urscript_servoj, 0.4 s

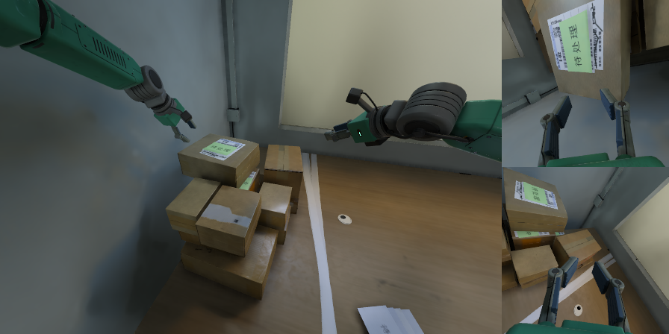R joints 95 42 96 104 59 48 22, 655 -130 456, 73 46 -50, 65 -70 31, 27. L joints 137 14 3 78 7 -28 63, 712 346 398, 53 -17 -83, -82 15 -56, 49. Torso joints 386. Base. Head 10 33. Camera 133 15 660, 82 15 -55, 18 -98 0
servoj([1.6623, 0.7365, 1.6712, 1.8194, 1.0357, 0.8343, 0.3796]) # right
rq_move(196) # right
servoj([2.3904, 0.2437, 0.0527, 1.3557, 0.1158, -0.4909, 1.0927]) # left
rq_move(148) # left
set_torso([0.386])
set_base([0.000, 0.000, 0.0000])
set_head([0.1762, 0.5756])

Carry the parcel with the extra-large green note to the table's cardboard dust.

servoj([1.7730, 0.5017, 1.5707, 1.7017, 1.1263, 1.0173, 0.2314]) # right
rq_move(223) # right
servoj([2.3286, 0.2584, 0.0626, 1.2566, 0.1095, -0.5299, 1.0676]) # left
rq_move(172) # left
set_head([0.1744, 0.5761])
